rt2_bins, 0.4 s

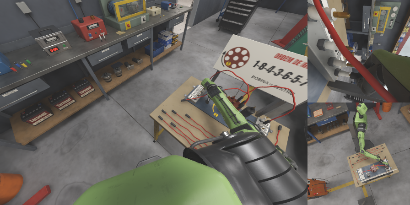R 529 -621 102, 28 -81 -51, 95 30 5, 0, tips 13 50 118, 14 72 126, 7 45 63, -10 43 56. Base. Head -18 56. Camera 115 -19 698, 53 -18 -83, -31 -95 0

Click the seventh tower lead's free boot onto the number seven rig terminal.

0 134 132 136 129 128 126 255 121 103 144 118 176 155 128 128 128 128 128 128 128 128 128 128 128
